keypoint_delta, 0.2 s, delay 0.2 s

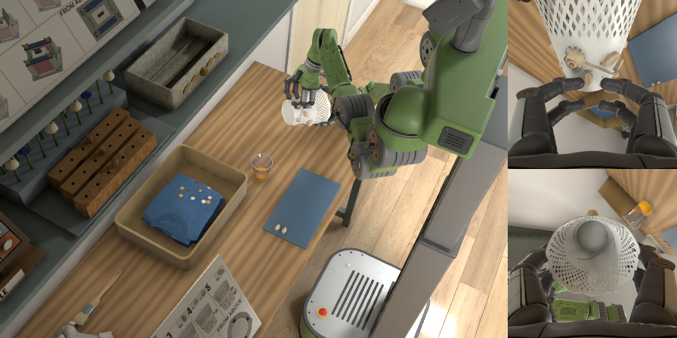R 273 1445 1433, -89 -14 -44, 23 69 -68, 112, tips 18 -64 147, 18 64 147, -18 64 147, -18 -62 147. L 183 1378 1381, -31 94 -14, 43 0 -90, 20, tips 18 18 131, 18 -19 130, -18 -18 130, -18 18 130. Base. Camera 1606, 2 78 62, 100 -3 0

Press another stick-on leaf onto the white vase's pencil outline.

R500500499503509492495488512t499526503i502457501m502457501r502536501 L498498503499499503503500495t500500499i500502499m500500500r500499500 B500500500
